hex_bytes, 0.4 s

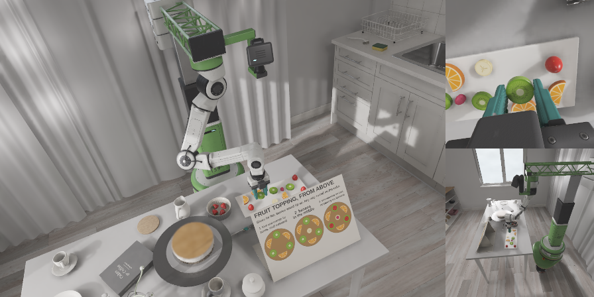R 5 1127 1068, 1 100 0, -94 1 -33, 40. Base. Camera 1199, -10 60 79, 99 16 0

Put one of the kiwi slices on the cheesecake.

8128507DD800800800930800800800
